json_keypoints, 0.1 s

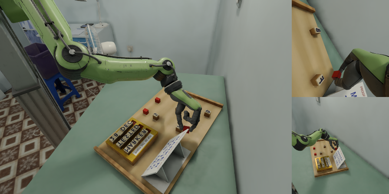R 340 -658 888, -41 -34 -85, 60 -80 3, 8, tips 15 29 124, 16 61 125, 7 44 67, -10 41 59. Base. Camera 46 -919 1361, 37 67 -64, 84 -54 -8
{"arm": {"points": [388.4, -617.3, 989.9, 331.4, -647.1, 887.6, 348.2, -669.4, 888.6], "thumb": [15.1, 29.5, 123.8], "index": [15.5, 60.9, 124.7], "middle": [6.6, 43.8, 67.3], "ring": [-9.8, 40.5, 59.2]}, "base": [0.0, 0.0, 0.000]}

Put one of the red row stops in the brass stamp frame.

{"arm": {"points": [365.7, -585.4, 1012.2, 309.8, -616.4, 910.2, 320.1, -633.5, 911.7], "thumb": [16.9, 45.0, 118.9], "index": [17.7, 46.3, 119.4], "middle": [6.6, 43.8, 65.1], "ring": [-9.8, 41.5, 57.2]}}
